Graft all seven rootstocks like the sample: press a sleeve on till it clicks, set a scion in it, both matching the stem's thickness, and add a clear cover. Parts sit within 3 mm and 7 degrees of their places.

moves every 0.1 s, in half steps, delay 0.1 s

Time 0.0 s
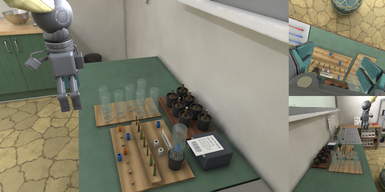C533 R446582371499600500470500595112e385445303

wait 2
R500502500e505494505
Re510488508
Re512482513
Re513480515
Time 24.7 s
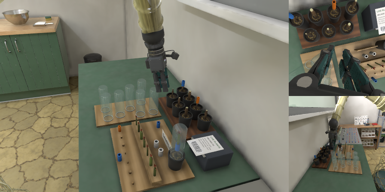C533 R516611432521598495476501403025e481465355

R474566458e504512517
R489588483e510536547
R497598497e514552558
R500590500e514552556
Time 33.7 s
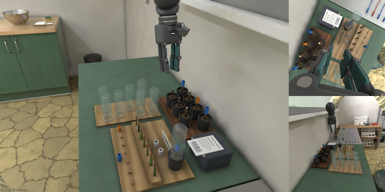C533 R520576416508598481407501463028e468447342

R446474484500522502500
R467510485500514502500
R487552485
R498582483498502502500
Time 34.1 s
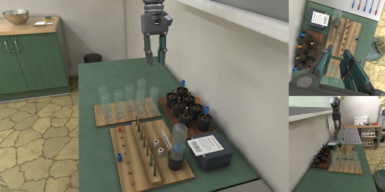C533 R508571412505598480402501479028e462441340

R502598480
R503602478e537538528
R503602478
R505602479
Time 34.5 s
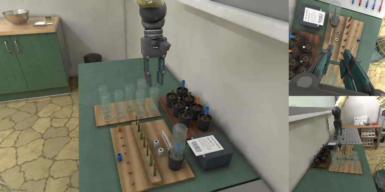C533 R508590408504598479402500479028e467447345

R505602479
R502602480
R502600480e535552538
R505600479
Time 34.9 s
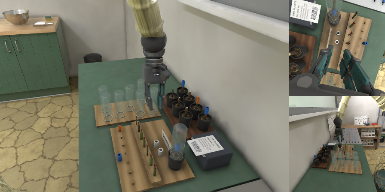C533 R509612404504598479402500479028e474457355

R505596479
R504588482
R501562488
R500538492
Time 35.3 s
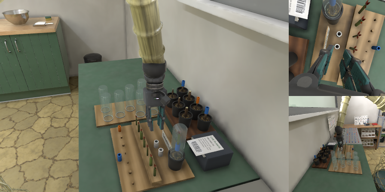C533 R510634399504598479402499479028e481469363

R499516496
hold
hold
hold
hold
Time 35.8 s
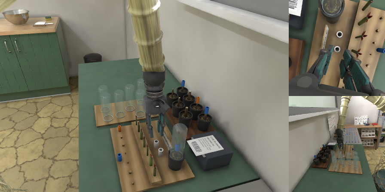C533 R511639398504598479402500479028e482473366

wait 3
R500508502
R500518500
R500528500
R500534500
R500534502
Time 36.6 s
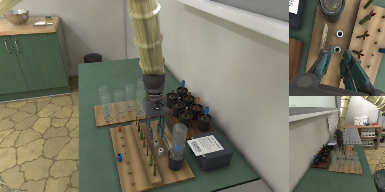C533 R511643398504598479402500480028e483475368

R500530500
R500522500
R498514500
hold
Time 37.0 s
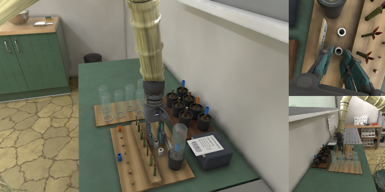C533 R511650398504598479402500480028e485481372

hold
R500498500500500500472
R500500500e506502493
hold
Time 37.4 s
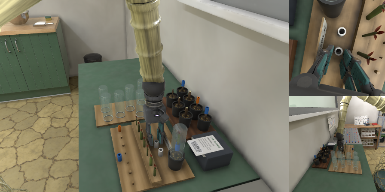C533 R511650398504598479402500479027e485481372

hold
hold
hold
hold
hold
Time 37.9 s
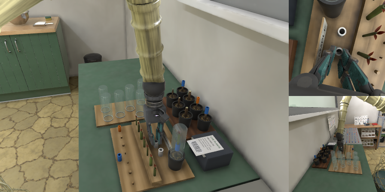C533 R511650398504598479402500479018e485481371

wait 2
R498488500
R500470502
R503442505
R506420511
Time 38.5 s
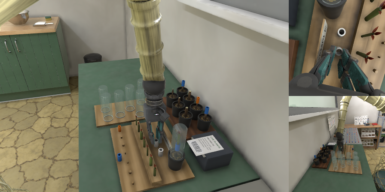C533 R511646398504598479402500480018e484476368

R516412528500500500500
R529416545500498500500
R542432562500488500500e501488476
R549448574500478500500e508506490
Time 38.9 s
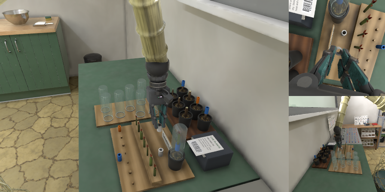C533 R515629404505598480402500479018e481469362

R554464581500476500500e510522508
R555474586500478500500e512530521
R555482586500480500500e514538530
R557488586500480498500e515542534
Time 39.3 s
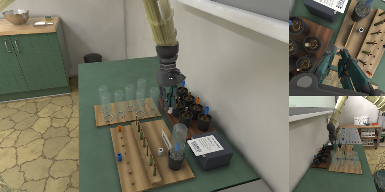C533 R526620421507598480407499463018e484473363

R559492587500480498500
R559492587500478498500
R557492588500478498500
R555494588502476498500
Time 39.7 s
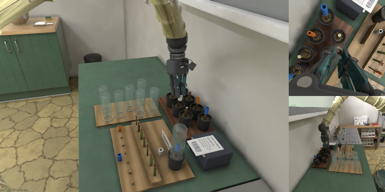C533 R539618440510598481414499449018e487483371

R554496583502478498500
R549500574500484498500
R535508555500492498500
R519512533
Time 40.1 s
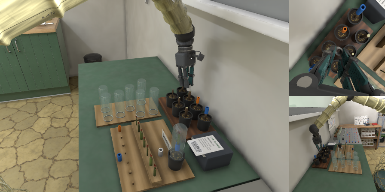C533 R551617458512598483422499437018e488496382

R508506512e503518505
R502500502
hold
hold
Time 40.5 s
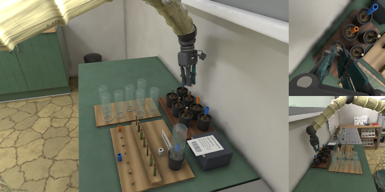C533 R554619462513598484423500436018e488501384

R498510502
R496518499
R498522500
R500522500
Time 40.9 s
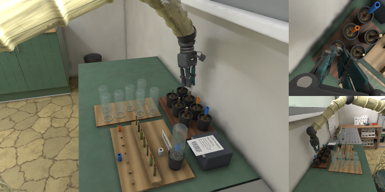C533 R553621462513598484423500436018e488502385

R500522500
R498524500
R498526500
R498528500
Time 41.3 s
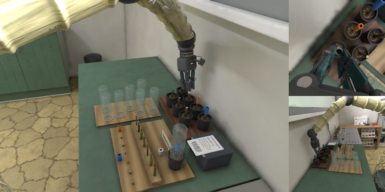C533 R553626462513598484423500436018e489506386

R498532500502498500500
R500540500
R500542500
hold
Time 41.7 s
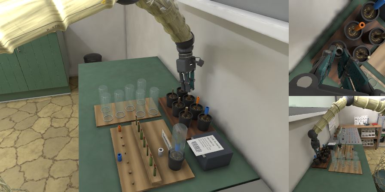C533 R553627462515597483423501436018e488507388

hold
hold
R500514498
R500500498
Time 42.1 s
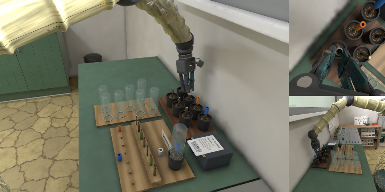C533 R553628462515597483423501436017e488507388

R500496498
R500496500502500500511
R500496500500500500500
R498498502
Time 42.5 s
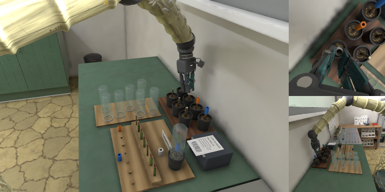C533 R553628462514598484423500436024e489506387

hold
hold
hold
hold
hold
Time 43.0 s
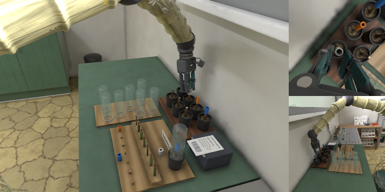C533 R553627462513598484423500436029e489506387

hold
hold
R498498500
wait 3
R498486502
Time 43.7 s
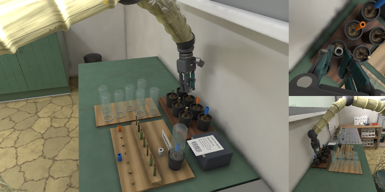C533 R553627462513598484423500436029e489506387

R495470505
R489450506
R481440502500502500497e494458482
R467456481502508500500
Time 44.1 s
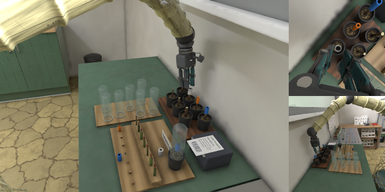C533 R551618463513598484423500436028e487499385

R453484455503512503500
R440502436503516505500
R434508426503520505500
R428512425505522505500
